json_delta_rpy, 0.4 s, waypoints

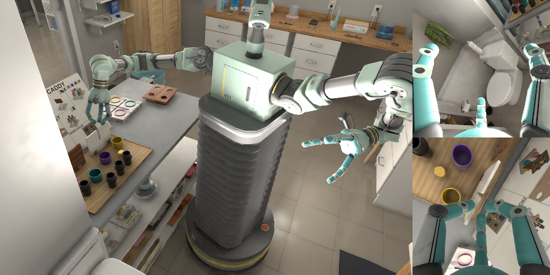R 469 -460 144, 33 11 -94, 32 -95 -1, 19, tips 0 -21 145, 14 8 144, -13 8 144. L 198 396 320, 85 -48 -21, -53 -80 -29, 142, tips 0 82 147, 71 -41 147, -71 -41 147. Base. Camera 939 545 897, -60 -50 -63, -66 75 5

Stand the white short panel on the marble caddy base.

{"right": {"position": {"x": -0.8, "y": -0.3, "z": -3.8}, "rotation": {"roll": -0.2, "pitch": 0.4, "yaw": -0.2}, "grip": 0.21, "thumb": {"thumb_x": 0.0, "thumb_y": -2.0, "thumb_z": 1.4}, "index": {"index_x": 6.0, "index_y": 3.9, "index_z": 2.4}, "middle": {"middle_x": -6.1, "middle_y": 3.9, "middle_z": 2.4}}, "left": {"position": {"x": 0.0, "y": 0.2, "z": 0.0}, "rotation": {"roll": 0.0, "pitch": -0.1, "yaw": 0.0}}}
